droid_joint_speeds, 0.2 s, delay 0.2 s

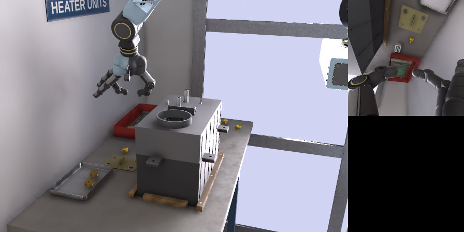R joints -34 57 -34 92 13 35 -11, 806 45 253, 11 -34 -93, 97 25 3, 33, tips 0 -32 159, 30 124 157, 0 25 160, -30 124 157. Torso joints 656. Base. Camera 276 1221 651, 28 -89 -35, -95 -30 2

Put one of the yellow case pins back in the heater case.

[0.00, 0.33, -0.08, -0.27, 0.03, 0.10, 0.30, 0.77, 0.000, 0.001, -0.003, 0.000, 0.000, 0.000, 0.000, 0.000, 0.000, 0.000, 0.000, 0.000, 0.000, 0.000, 0.000, 0.00]
